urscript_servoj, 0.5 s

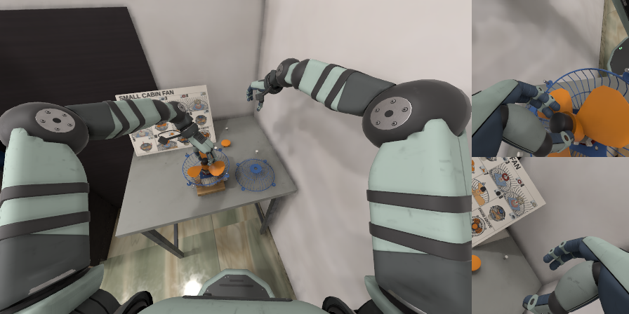R joints 133 3 22 61 1 -27 -26, 699 -57 300, 19 9 -98, 84 49 21, 48, tips 13 8 105, 20 69 105, 5 69 105, -9 34 55. L joints 124 20 30 76 3 -67 -111, 522 127 158, 0 1 -100, 41 91 1, 30, tips 14 -17 104, 20 -59 105, 5 -60 105, -8 -36 47. Torso joints 690. Base. Camera 135 3 621, 66 1 -75, 2 -100 0
servoj([2.3149, 0.0501, 0.3926, 1.0636, 0.0118, -0.4766, -0.4462]) # right
rq_move(102) # right
set_thumb([0.013, 0.008, 0.105]) # right
set_index([0.020, 0.069, 0.105]) # right
set_middle([0.005, 0.069, 0.105]) # right
set_ring([-0.009, 0.034, 0.055]) # right
servoj([2.1710, 0.3552, 0.5238, 1.3338, 0.0551, -1.1703, -1.9336]) # left
rq_move(160) # left
set_thumb([0.014, -0.017, 0.104]) # left
set_index([0.020, -0.059, 0.105]) # left
set_middle([0.005, -0.060, 0.105]) # left
set_ring([-0.008, -0.036, 0.047]) # left
set_torso([0.690])
set_base([0.000, 0.000, 0.0000])

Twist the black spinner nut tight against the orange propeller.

servoj([2.3115, 0.0494, 0.3922, 1.0578, 0.0117, -0.4794, -0.4464]) # right
rq_move(101) # right
servoj([2.3214, 0.6278, 0.6987, 1.8658, 0.4050, -0.2220, -1.1276]) # left
rq_move(159) # left
set_thumb([0.013, -0.017, 0.104]) # left
set_index([0.020, -0.060, 0.105]) # left
set_middle([0.005, -0.061, 0.105]) # left
set_ring([-0.008, -0.034, 0.052]) # left
set_base([0.000, 0.000, -0.0002])
